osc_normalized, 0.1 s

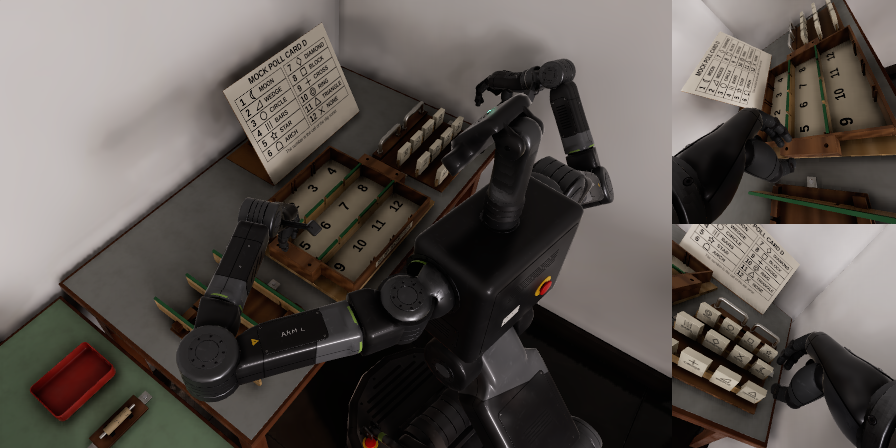R 401 -525 160, 24 5 -97, 95 19 25, 30, tips 15 24 124, 24 70 125, 6 69 125, -10 40 66, -22 39 60. L 396 200 149, 1 1 -100, -60 80 0, 24, tips 15 -27 124, 24 -67 126, 6 -66 126, -10 -40 66, -21 -39 60. Base. Camera -261 634 1150, 48 -42 -77, -66 -75 1

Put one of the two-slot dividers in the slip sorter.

[-0.002, 0.002, 0.002, 0.000, 0.000, 0.000, 0.37, 0.000, 0.000, 0.000, 0.000, 0.000, 0.000, 0.000, 0.000, 0.000, 0.000, 0.000, 0.000, 0.000, 0.000, 0.000, 0.001, 0.075, -0.012, 0.001, -0.003, -0.112, 0.50, 0.000, 0.000, 0.000, 0.000, 0.000, 0.000, 0.000, 0.000, 0.000, 0.000, 0.000, 0.000, 0.000, 0.000, 0.000, 0.000, 0.000, 0.000]
